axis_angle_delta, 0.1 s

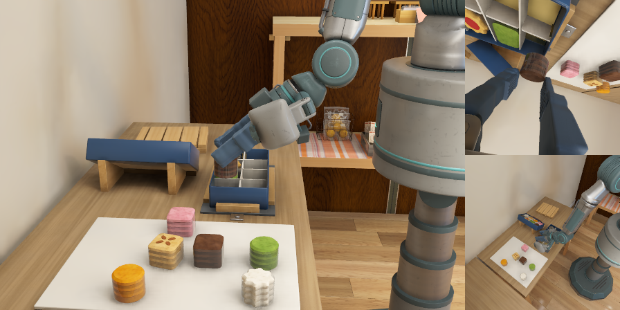R 372 533 113, 70 30 -65, -40 92 0, 42. Base. Camera 39 1263 416, 37 -86 -35, -92 -39 0

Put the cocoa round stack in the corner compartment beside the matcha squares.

position: 0.8 -1.2 -0.7; rotation: -0.02 0.02 -1.00 3.5; gripper: 4.2
